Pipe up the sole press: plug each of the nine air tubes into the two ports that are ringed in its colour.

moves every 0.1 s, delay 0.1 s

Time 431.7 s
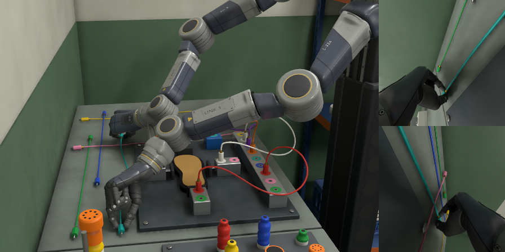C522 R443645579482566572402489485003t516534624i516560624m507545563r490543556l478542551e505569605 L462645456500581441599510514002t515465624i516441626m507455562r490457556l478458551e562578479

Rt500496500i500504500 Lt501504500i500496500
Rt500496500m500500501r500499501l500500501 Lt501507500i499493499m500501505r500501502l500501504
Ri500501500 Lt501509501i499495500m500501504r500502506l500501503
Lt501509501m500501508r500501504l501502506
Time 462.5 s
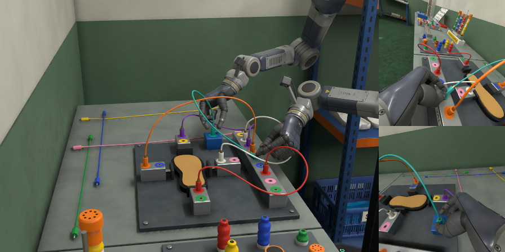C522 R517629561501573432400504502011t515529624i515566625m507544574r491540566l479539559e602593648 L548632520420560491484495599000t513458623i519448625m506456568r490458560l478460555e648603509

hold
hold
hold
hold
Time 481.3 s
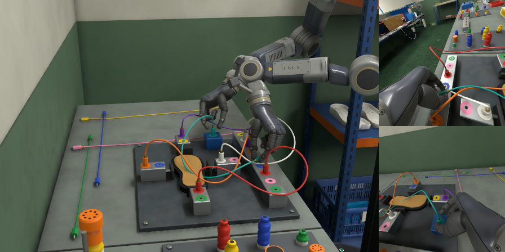C522 R517629561501573432400504502011t515529624i515566625m507544574r491540566l479539559e602583647 L546632515470592474434500575002t515465624i516440625m507456572r491460564l479460558e617580529

hold
L501500499
hold
hold
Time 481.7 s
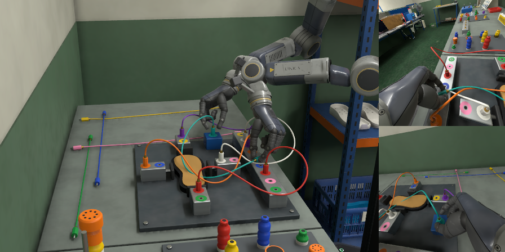C522 R517629561501573432400504502011t515529624i515566625m507544574r491540566l479539559e602583647 L545632515468590472434500575002t515465624i516440625m507456572r491460564l479460558e617580529

L502500498
hold
L502500499
hold
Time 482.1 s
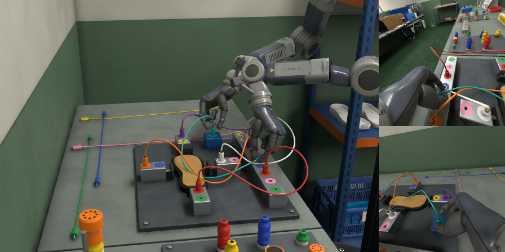C522 R517629562501573432400504502011t515529624i515566625m507544574r491540566l479539559e602583647 L546632515468591472434500575002t515465624i516440625m507456572r491460564l479460558e617581529

hold
R502499499
R502499497 L503500498 B500500499
R503499495500499500500 L505500495500499500500 B501499496
R504499492 L506500493 B502498494
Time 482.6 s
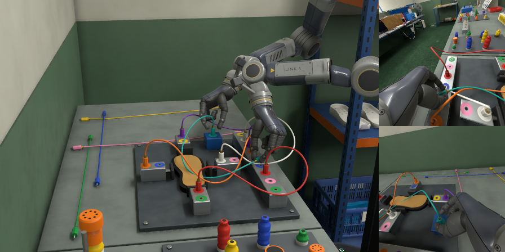C522 R517629561501573432400504502011t515529624i515566625m507544574r491540566l479539559e602583647 L546632515468591472434500575002t515465624i516440625m507456572r491460564l479460558e618581529

R505499490500498500500 L508500491500498500500 B503497492
R506500487500498500500 L510500489500498500500 B504496489
R507500486500497500500 L511500488500497500500 B504496487
R508499483500497500500 L513500486500497500500 B504495485
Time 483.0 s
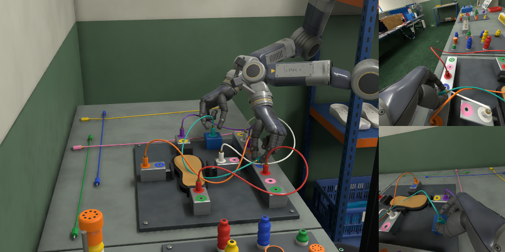C522 R517629561501573432400504502011t515529624i515566625m507544574r491540566l479539559e602584647 L546632514468591472434500575002t515465624i516440625m507456572r491460564l479460558e618583528

R509499480500497501500 L515500484500497500500 B505495484
R510499479500496501500 L516500482500496500500 B506494482
R511499478500496500500 L517500481500495500500 B506494480
R511499476500496500500 L517500480500496500500 B506493479
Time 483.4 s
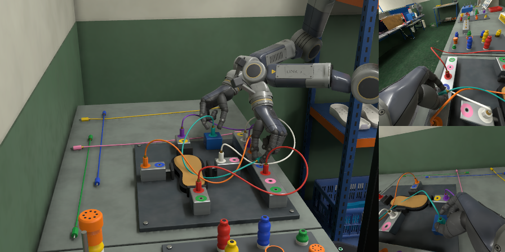C522 R517629561501573432400503502011t515529624i515566625m507544574r491540566l479539559e603585646 L546632514468591472433500575002t515465624i516440625m507456572r491460564l479460558e618586528

R511499475500496500500e495502490 L519500480499496500500 B507493479
R512500474500495500500 L520500479499495500500 B507492478
R512500474500495500500 L519500478500495500500 B507492477
R513499474500495500500 L520500478500495500500 B507492476
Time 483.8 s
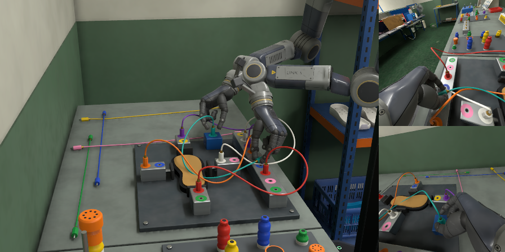C522 R517629561502573432400503501011t515529624i515566625m507544574r491540566l479539559e602587647 L546632514469591472433500575002t515465624i516440625m507456572r491460564l479460558e618588529

R513499473500496500500 L520500479500495501500 B507493477
R512499473500496500500 L520500478500495500500 B507493477
R512500474500495500500 L520500478500496500500 B507492477
R511500476500495500500 L519500480500496500500 B507492478
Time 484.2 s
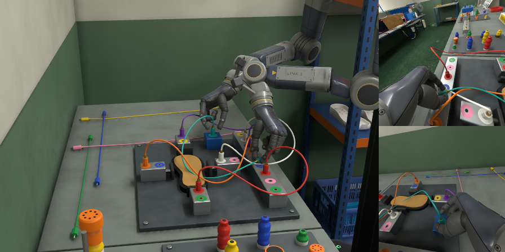C522 R517629560502574432400504502011t515529624i515566625m507544574r491540566l479539559e601588648 L546632514468591472434500575002t515465624i516440625m507456572r491460564l479460558e619591530

R511499477500496501500 L517499482500495500500 B507493480
R511499478500496501500 L516500482500496500500 B506494481
R510499479500497500500 L516500482499496500500 B505494482
R509499481500497500500 L515500484499496500500 B505495483
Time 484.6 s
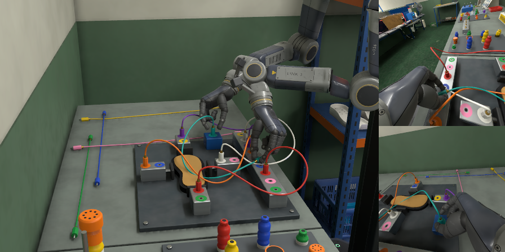C522 R517629560502574432400503501011t515529624i515566625m507544574r491540566l479539559e601589649 L546632514468591472433500575002t515465624i516440625m507456572r491460564l479460558e619591530

R509499483500497500500 L513500487500497500500 B505495485
R506499486500497500500 L511500488500498500500 B504496487
R505500489e492498500 L509500490500498500500 B503497489
R505500491500499500500 L507499493500498500500 B503497491
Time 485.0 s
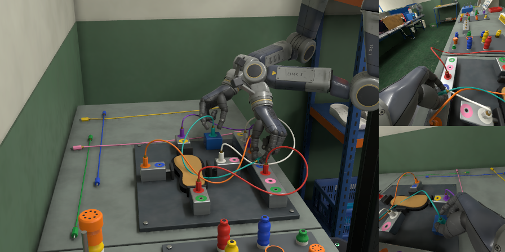C522 R517629561502574432400504502011t515529624i515566625m507544574r491540566l479539559e599589650 L546632514468591472433500575002t515465624i516440625m507456572r491460564l479460558e619592531

R505499492500499500500 L506500494 B502498494
R503499496 L504500496 B501499497
hold
hold
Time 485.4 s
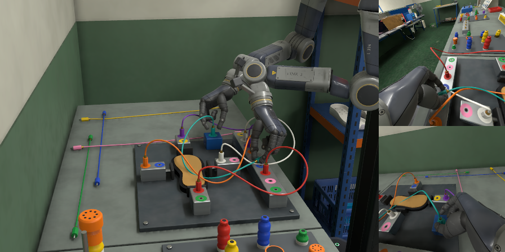C522 R517629561501574432400504502011t515529624i515566625m507544574r491540566l479539559e598588652 L546632514468591472434500575002t515465624i516440625m507456572r491460564l479460558e619591531

hold
hold
L500499499505500495500
L499498498510500489500t500501500i500499500r499500501l500500501
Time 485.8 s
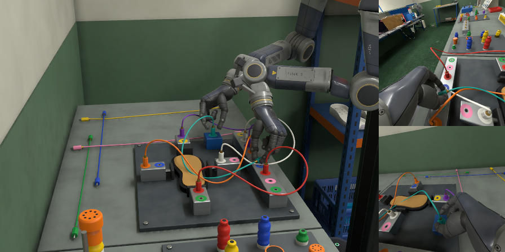C522 R517628560501574432400504502011t515529624i515566625m507544574r491540566l479539559e598588652 L546632514469591473434500575002t515465624i516440625m507456572r491460564l479460558e619591531

L498498498512500487500t500504500i500497500m499500501
L498498498511500487500t500505500i499496500m499500502r500500502l500500501
L499499498510500488500t500505500l500501501
L498498498508500490500m500500501e482498511
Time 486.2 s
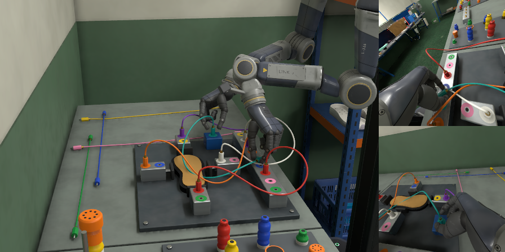C522 R517629560501574432400504502011t515529624i515566625m507544574r491540566l479539559e598588652 L546632513487599489434500575008t515469624i515437625m506456574r490460565l479460559e612591534

L499499498507500491500e483496520
L499500499509500489500i500499500e479493528
L499500499511500487500e473490529
L499500498511500487500e470488525
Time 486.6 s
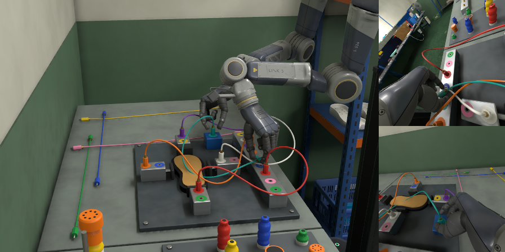C522 R517628561501574432400504502011t515529624i515566625m507544574r491540566l479539559e598588652 L545632513506600506434500575010t515471624i515436625m506456574r490460566l479461560e600588545

L499501498511500487500e468486520
L498501498511499487500e466484516
L498501499511499487500e465482511
L498502499511500487500e465481505
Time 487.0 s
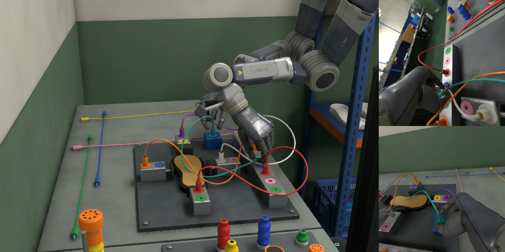C522 R517629561501574432400504502011t515529624i515566625m507544574r491540566l479539559e598588652 L545632513523595521433500574010t515471624i515436625m506456574r490460566l479461560e590583551

L498503499511500487500e465480500
L498503500511500487500e465480495
L497504500511500487500e466479490
L497505500511500487500i500499500e466478483
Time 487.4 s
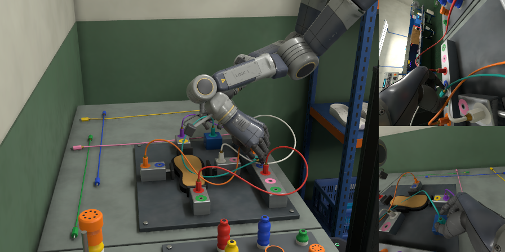C522 R517629561501574432400504502011t515529624i515566625m507544574r491540566l479539559e598588651 L544633514541583537433500574010t515471624i515436625m506456574r490460566l479461560e575575551

L497505500510500489500e470479479
L499504501506500494500t501500500e483487485
Li500501500
Li500503500
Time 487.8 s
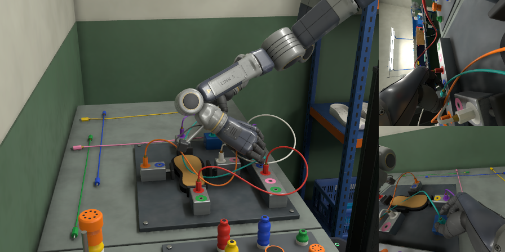C522 R517628560501574432400504502011t515529624i515566625m507544574r491540566l479539559e598588651 L543633514552572546433501575012t514471624i515433625m506456574r490460566l479461560e563567544

L502502501500499501500
L502502500i500504500
L504502499
L507502499t501500501
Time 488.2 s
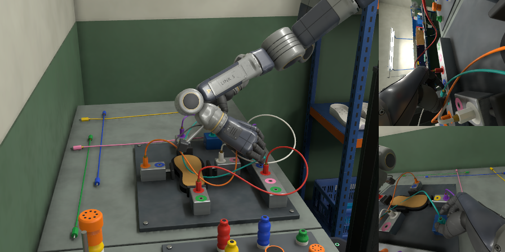C522 R517629561501574432400504502011t515529624i515566625m507544574r491540566l479539559e598588652 L544633514552572546433500574010t515471624i515435626m506456574r490460566l479461560e563567544

L509504501500497501500i500503500
L510505503500495501500i500501500
Lt501500500
Li500498501
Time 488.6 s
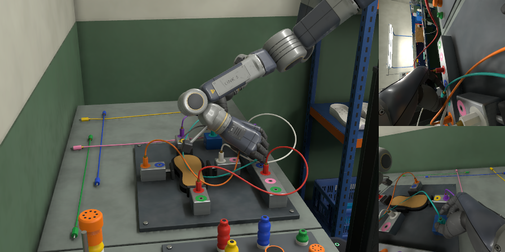C522 R517628561501574432400504502011t515529624i515566625m507544574r491540566l479539559e598588652 L545633514550572548430500572008t515471625i515439625m506456574r490460566l479461560e564568545

Li499497501
Li499496501
Li499495501
Li499494501
L504502501i499494501e499498504
